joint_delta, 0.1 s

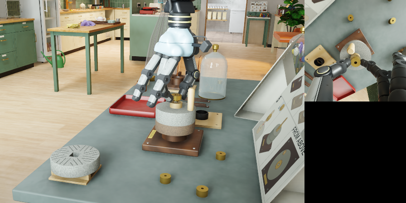R joints -28 62 -35 105 62 35 96, 690 19 944, 0 0 -100, -80 -60 0, 23, tips 0 -23 175, 30 110 168, 0 23 177, -30 111 168. Torso joints 746. Camera 588 -851 1190, 4 95 -30, 100 -4 2

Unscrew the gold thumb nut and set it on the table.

R536480548500441465287485t500522491i500494504m500465484r500492505
